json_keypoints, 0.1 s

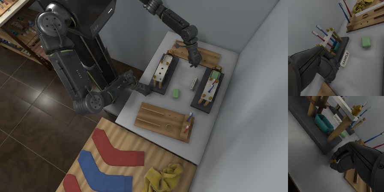R 353 -83 24, 1 0 -100, 95 32 1, 9, tips 13 28 104, 20 49 105, 5 49 105, -8 34 49, -18 34 44. L 552 159 123, 0 -1 -100, -82 57 0, 0, tips 17 -37 68, 15 -40 104, 5 -37 62, -9 -34 56, -19 -32 50. Base. Camera 613 -443 978, -25 32 -92, 88 46 -8
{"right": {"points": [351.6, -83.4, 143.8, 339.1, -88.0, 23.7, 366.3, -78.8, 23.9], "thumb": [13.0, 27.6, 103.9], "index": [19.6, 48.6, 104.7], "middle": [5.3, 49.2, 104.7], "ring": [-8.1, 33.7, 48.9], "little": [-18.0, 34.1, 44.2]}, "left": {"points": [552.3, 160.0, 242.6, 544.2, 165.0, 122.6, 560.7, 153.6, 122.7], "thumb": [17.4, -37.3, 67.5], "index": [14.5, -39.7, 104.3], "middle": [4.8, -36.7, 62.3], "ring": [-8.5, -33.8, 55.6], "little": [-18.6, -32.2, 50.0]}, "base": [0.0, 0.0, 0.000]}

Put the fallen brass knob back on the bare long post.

{"right": {"points": [368.4, -89.8, 178.3, 360.0, -93.2, 58.2, 378.7, -86.2, 58.4], "thumb": [14.0, 34.5, 101.9], "index": [18.9, 45.5, 104.0], "middle": [5.2, 46.1, 103.7], "ring": [-8.1, 34.4, 48.4], "little": [-17.6, 34.0, 44.3]}, "left": {"points": [552.2, 159.7, 242.5, 544.1, 164.7, 122.5, 560.6, 153.3, 122.6], "thumb": [17.4, -36.7, 67.4], "index": [14.1, -39.5, 105.0], "ring": [-8.6, -34.0, 55.4], "little": [-18.4, -32.3, 50.5]}, "base": [0.0, -0.1, 0.000]}
